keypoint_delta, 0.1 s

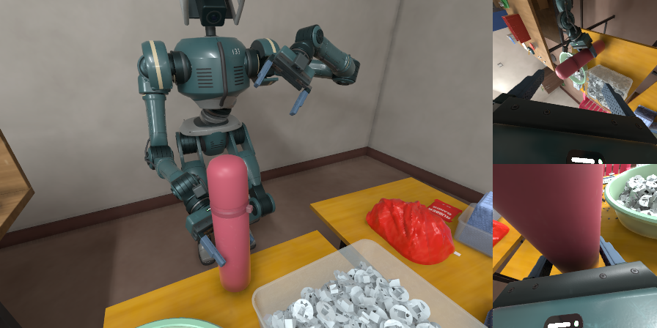R -37 405 374, 64 41 -65, -72 1 -70, 76. L 75 115 604, -49 63 -60, 78 62 2, 110. Camera 527, -1 45 89, 100 3 0

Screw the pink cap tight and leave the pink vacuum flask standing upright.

R500508499492500493507499506 L511505509490490487497482496
